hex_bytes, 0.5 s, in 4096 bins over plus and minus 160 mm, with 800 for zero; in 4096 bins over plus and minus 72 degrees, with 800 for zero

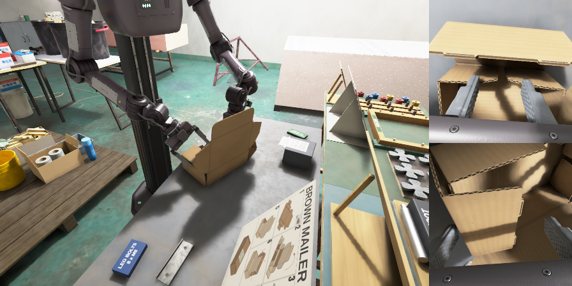R -65 503 677, 67 73 -11, 61 -47 64, 106. L 92 526 802, 3 100 1, 66 -1 -75, 51. Base. Camera 605, 0 56 83, 100 0 0

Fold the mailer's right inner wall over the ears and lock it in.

7E073B7FF7FA7C486C8AF7F27FB7FE80080080086D800800800
